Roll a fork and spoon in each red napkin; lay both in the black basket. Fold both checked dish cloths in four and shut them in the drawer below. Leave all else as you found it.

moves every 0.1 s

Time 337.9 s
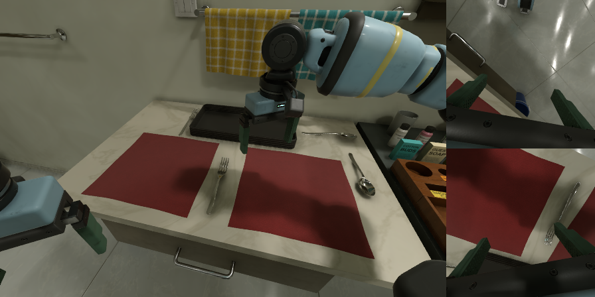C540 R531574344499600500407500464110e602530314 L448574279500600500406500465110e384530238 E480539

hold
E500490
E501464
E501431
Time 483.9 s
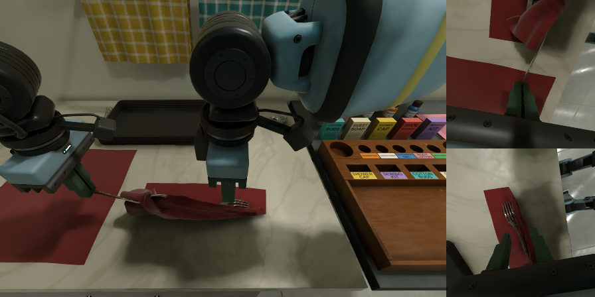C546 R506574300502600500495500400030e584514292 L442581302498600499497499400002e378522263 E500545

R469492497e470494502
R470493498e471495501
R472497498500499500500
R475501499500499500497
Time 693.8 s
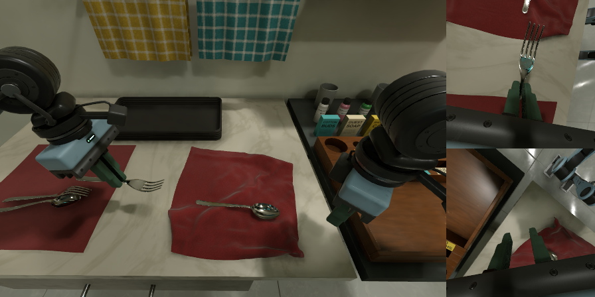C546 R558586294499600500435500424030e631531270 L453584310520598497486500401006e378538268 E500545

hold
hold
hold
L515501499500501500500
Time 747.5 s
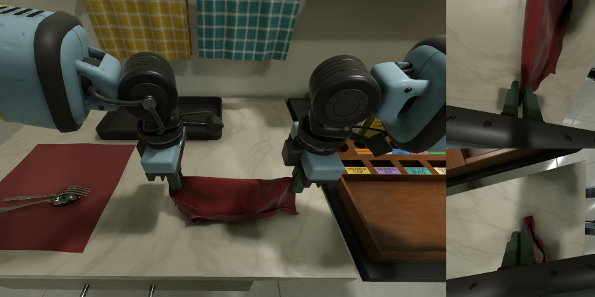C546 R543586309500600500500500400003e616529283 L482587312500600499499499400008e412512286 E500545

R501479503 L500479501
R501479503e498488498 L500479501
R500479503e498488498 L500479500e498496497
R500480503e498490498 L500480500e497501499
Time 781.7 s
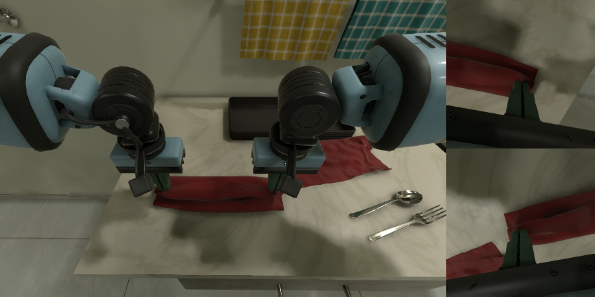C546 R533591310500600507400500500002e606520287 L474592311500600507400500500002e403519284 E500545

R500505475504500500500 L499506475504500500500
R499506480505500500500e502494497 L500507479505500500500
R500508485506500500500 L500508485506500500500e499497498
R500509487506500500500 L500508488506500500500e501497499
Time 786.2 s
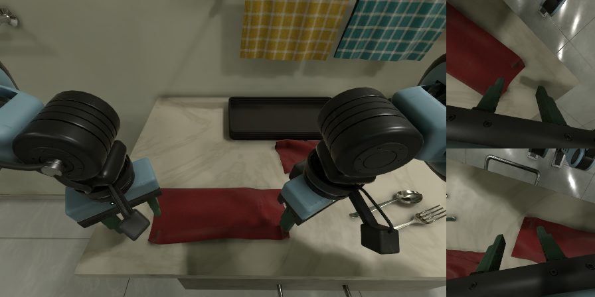C546 R541589294498600504414501449055e617519280 L467590294499600504414501449055e394515277 E500545

R508494508497483498505 L494494510497483499505
R508494508497483498500 L494494509497483499500
R507495508497484499500 L495494508498485499500
R504497504498491500500 L497497505499491499500
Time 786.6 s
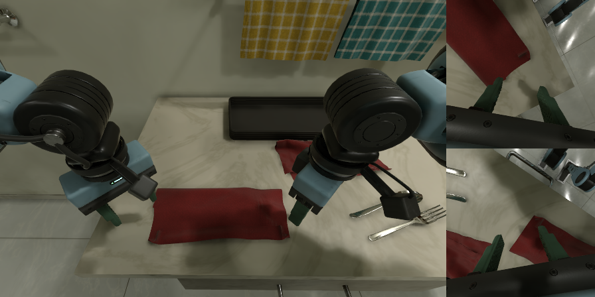C546 R544587297500600499429499430060e619521279 L464587297500600500428500430060e392516276 E500545

hold
R500500500 L500500500
hold
R499501501500498500503 L501500501500499500500
R497503504500492500500e495499503 L503502505500493500500
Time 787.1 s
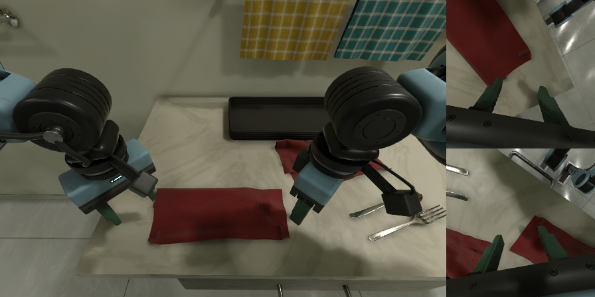C546 R544587297500600499430499429062e619521279 L464587298500600500429500429060e392516275 E500545

R494504507500487500500 L505504509500486500503
R493505509501484500500 L505505511500484500500
R493505509501484500500 L506505511500484500500
R493505509500484500500 L506505510500484500500
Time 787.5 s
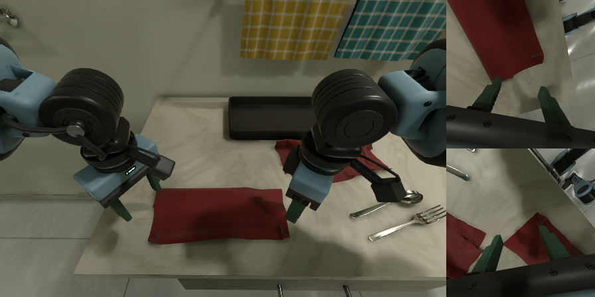C546 R541589301500600500447500415063e616522282 L467589302500600500447500415063e395516278 E500545

R494505509500484500504 L506505510500484500500
R494505509500484500500 L506505510500484500500
R493504509501484500505e491502506 L506504510500484500500
R493505508501484500500e490501506 L506504510500484500500
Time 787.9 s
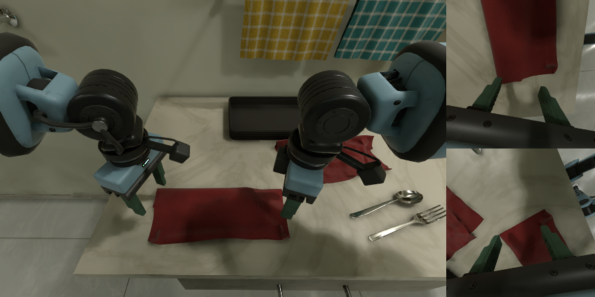C546 R538591305500600500469500405068e612524284 L469591306500600500469500405063e399517281 E500545

R493506508500485500500 L505506510501485500500
R494509507500486500500 L505509508501486500500
R495512506500488500500 L504512506500488500500
R496513506500489500500 L504512505500489500500
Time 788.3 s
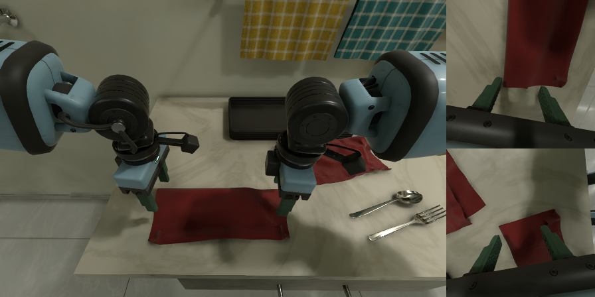C546 R536595308500600500490500400068e609526287 L471595310500600500490500400063e402518284 E500545

R496512506500490500500 L503513505500490500500
R498512503500494500500 L501512503500494500500
R499511501 L500511501
R500510500 L500510500
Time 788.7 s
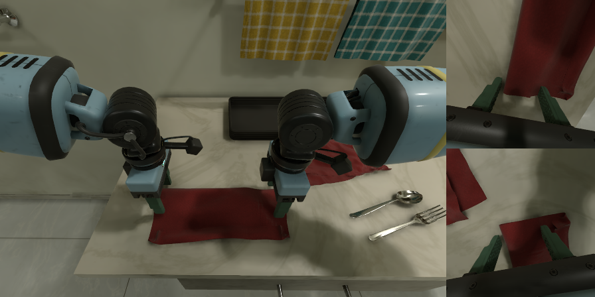C546 R535600309500600500500500400068e608530289 L472601311500600500500500400063e404521285 E500545

R500510500 L500509500
R500506500 L500506499
hold
L500500500
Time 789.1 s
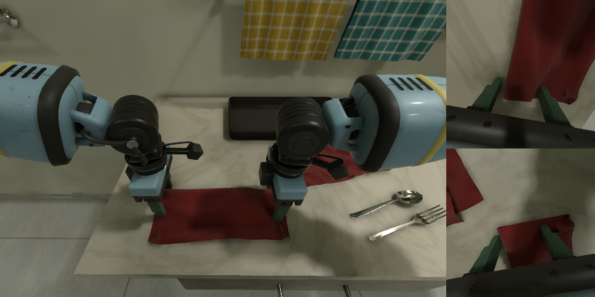C546 R535603309500600500500500400068e608531289 L472603311500600500500500400063e404522286 E500545

hold
hold
R500500500500500500486 L500500500500500500488
hold
hold
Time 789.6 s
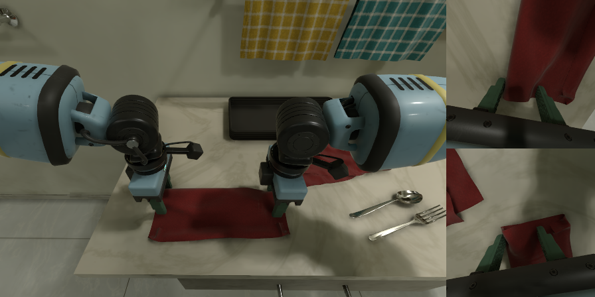C546 R535603309500600500500500400054e608531289 L472603311500600500500500400051e404522286 E500545

hold
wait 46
R500500500500500500490 L500500500500500500490
R500500500500500500490 L500500500500500500490
R500500500500500500490 L500500500500500500491
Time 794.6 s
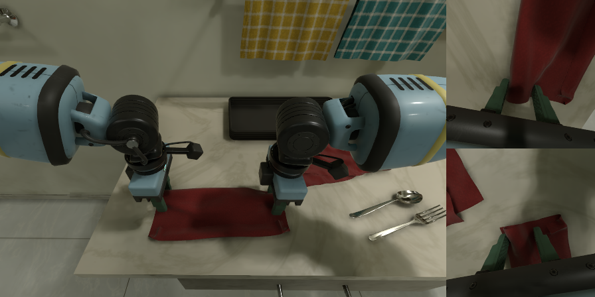C546 R535603309500600500500500400043e608531289 L472603311500600500500500400041e404522286 E500545

R500500500500500500494
hold
hold
R500500500500500500490 L500500500500500500490
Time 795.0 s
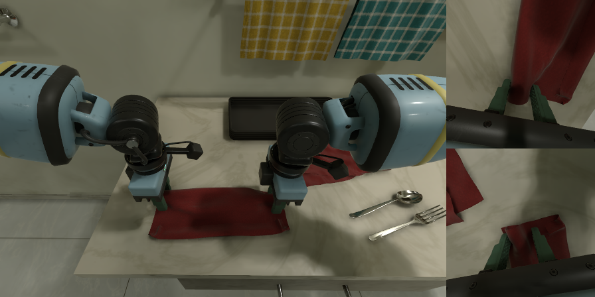C546 R535603309500600500500500400031e608531289 L472603311500600500500500400028e404522286 E500545

R500500500500500500490
R500500500500500500495 L500500500500500500497
hold
R500500500500500500490 L500500500500500500490
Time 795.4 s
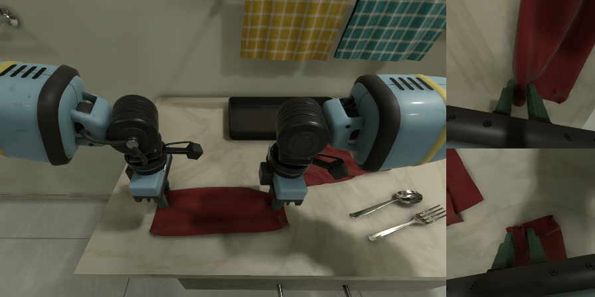C546 R535603309500600500500500400016e608531289 L472603311500600500500500400015e404522286 E500545

R500500500500500500490 L500500500500500500490
R500500500500500500494 L500500500500500500494
R500500500500500500494 L500500500500500500494
hold
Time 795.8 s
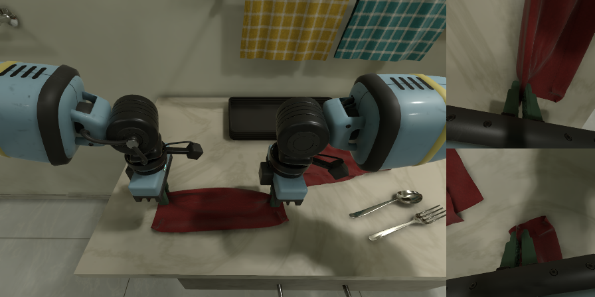C546 R535602309500600500500500400006e608531289 L472603311500600500500500400007e404522286 E500545

hold
hold
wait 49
R500500500
L500499500
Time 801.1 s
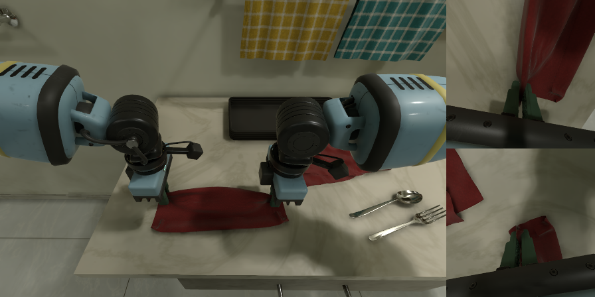C546 R535602309500600500500500400006e608531289 L472603311500600500500500400007e404522286 E500545

hold
hold
hold
R500500500500500500504 L500500500500500500504
hold
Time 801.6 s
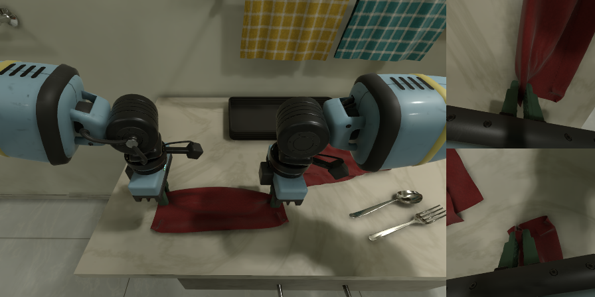C546 R535602309500600500500500400009e608531289 L472603311500600500500500400011e404522286 E500545

hold
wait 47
R500500500500500500495 L500500500500500500494
R500500500500500500495 L500500500500500500494
hold
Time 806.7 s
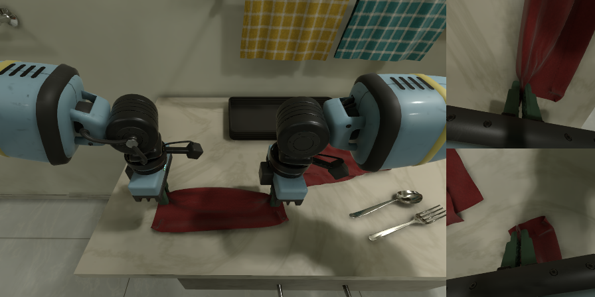C546 R535602309500600500500500400004e608531289 L472603311500600500500500400007e404522286 E500545

hold
hold
hold
R500500500500500500490
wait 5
R500500500500500500510 L500501500500500500504
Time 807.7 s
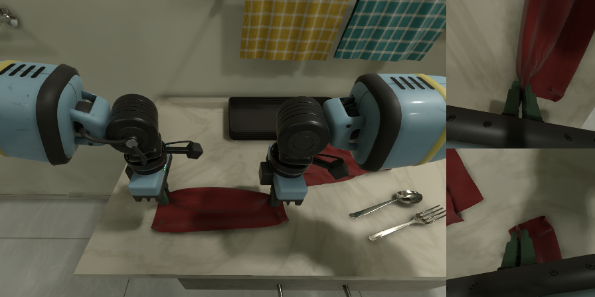C546 R535602309500600500500500400004e608531289 L472603311500600500500500400007e404522286 E500545

R500500500500500500505
hold
hold
hold
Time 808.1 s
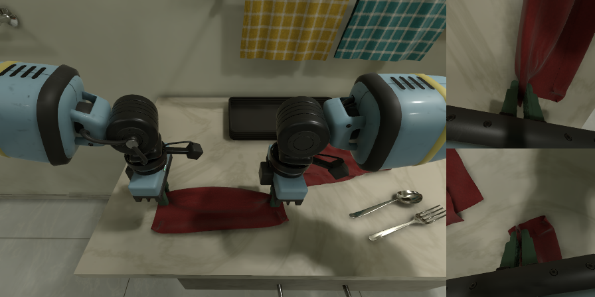C546 R535602309500600500500500400007e608531289 L472603311500600500500500400011e404522286 E500545

hold
hold
hold
hold
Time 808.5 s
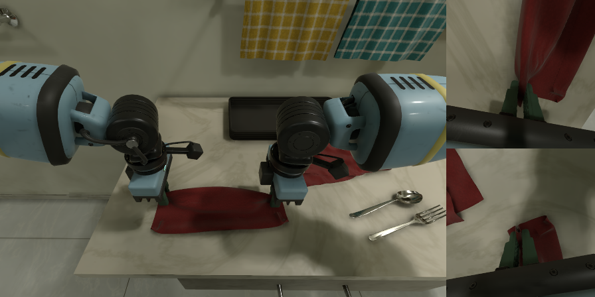C546 R535602309500600500500500400007e608531289 L472603311500600500500500400011e404522286 E500545

hold
hold
hold
hold
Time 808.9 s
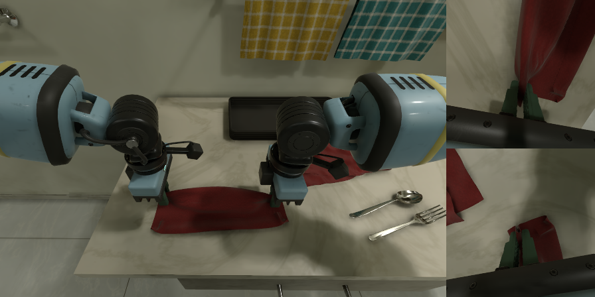C546 R535602309500600500500500400007e608531289 L472603311500600500500500400011e404522286 E500545

hold
hold
hold
hold
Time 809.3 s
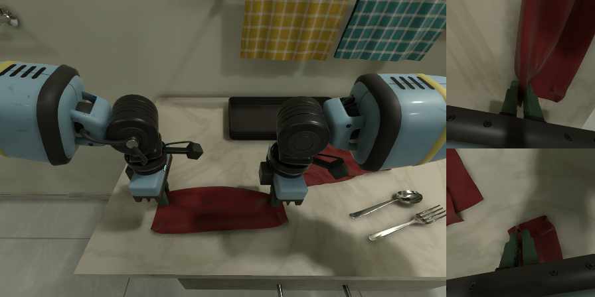C546 R535602309500600500500500400007e608531289 L472603311500600500500500400011e404522286 E500545

hold
hold
hold
hold
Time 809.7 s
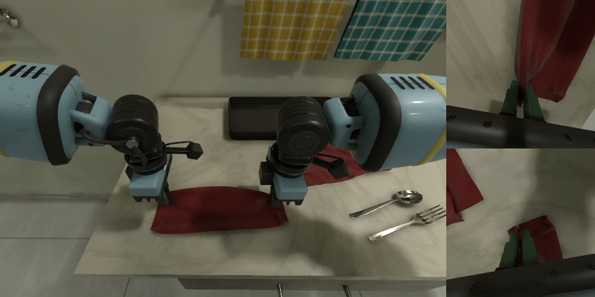C546 R535602309500600500500500400007e608531289 L472603311500600500500500400011e404522286 E500545

hold
hold
hold
hold
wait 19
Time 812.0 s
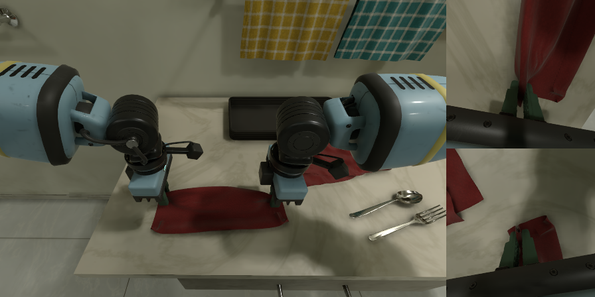C546 R535602309500600500500500400007e608531289 L472603311500600500500500400011e404522286 E500545

hold
hold
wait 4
R500501500500500500495 L500500500500500500495
L500500500500500500495
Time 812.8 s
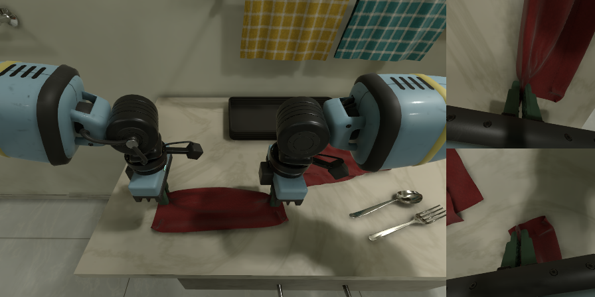C546 R535602309500600500500500400004e608531289 L472603311500600500500500400007e404522286 E500545

hold
hold
hold
hold
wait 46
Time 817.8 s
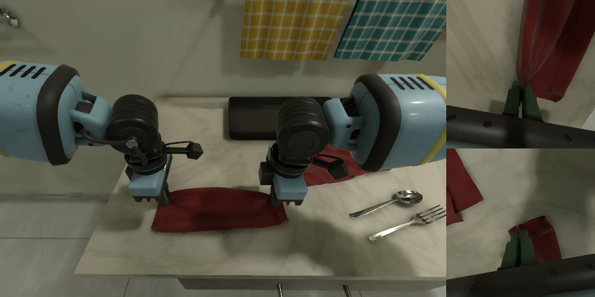C546 R535602309500600500500500400004e608531289 L472603311500600500500500400007e404522286 E500545

R501495501 L500495501e502495499
R501490503e500491498 L500490502e501493498
R501488503 L500487502e499493497
R500488503 L499488502e499493497
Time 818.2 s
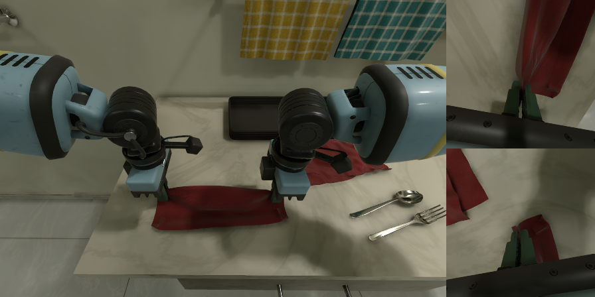C546 R535599310500600500500500400004e608528288 L472599312500600500500500400006e404519285 E500545

R500488503 L499488502
R501487503 L499487502
R501483504 L500483504
R500478506 L500478506
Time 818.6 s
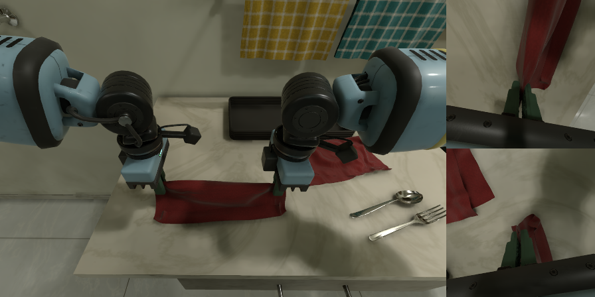C546 R535593311500600500500500400004e608526288 L472593313500600500500500400006e403517284 E500545

R500474508 L500475508
R500475508 L500475508
R500475508 L500475508
R500476507e496488498 L500475507
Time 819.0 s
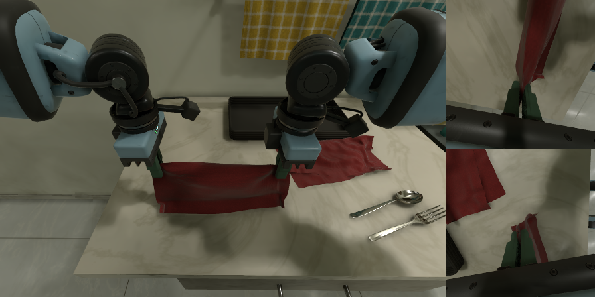C546 R535582315500600500500500400004e607522287 L472582316500600500500500400006e404513282 E500545

R500475507e496485497 L500476507
R500477507e496489498 L500477507
R500486504 L500486504
L500496501
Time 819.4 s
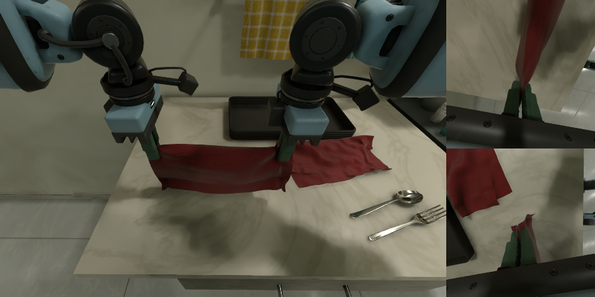C546 R535573317500600500500500400004e606517286 L472573319500600500500500400006e405510281 E500545

R500499501
hold
R500500500
hold
